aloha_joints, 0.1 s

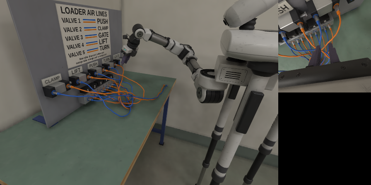R joints 63 109 -64 101 91 -92 52, 782 -79 260, 49 -8 -87, -17 -98 0, 22. Torso joints 565. Base. Camera 304 758 503, 36 -82 -44, -91 -41 2
[1.095, 1.907, -1.125, 1.759, 1.584, -1.608, 0.911, 0.20, 0.565, 0.000, 0.000, 0.000]

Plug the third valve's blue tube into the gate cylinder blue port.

[1.217, 1.916, -1.087, 1.847, 1.605, -1.658, 1.025, 0.20, 0.565, 0.000, 0.000, 0.000]
